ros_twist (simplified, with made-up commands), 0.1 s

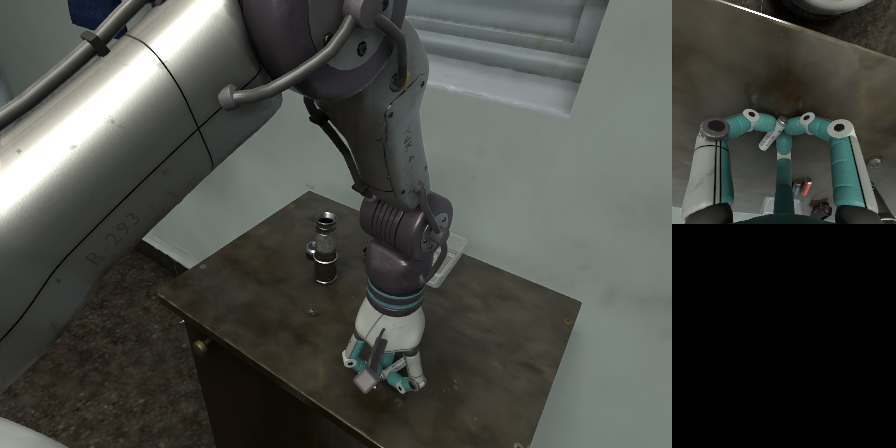R 395 -170 601, -1 0 -100, 53 85 0, 8, tips 0 -16 111, 7 4 111, -8 4 109. Camera 58 -216 1060, 77 26 -58, 33 -94 2

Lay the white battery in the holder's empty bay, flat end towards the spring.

twist: {linear: {x: 0.003, y: 0.000, z: 0.103}, angular: {x: 0.00, y: 0.00, z: -0.04}}
gripper: {position: 0.000}
thumb: {thumb_x: 0.000, thumb_y: 0.000, thumb_z: 0.000}
index: {index_x: 0.000, index_y: 0.000, index_z: 0.000}
middle: {middle_x: 0.000, middle_y: 0.000, middle_z: 0.000}
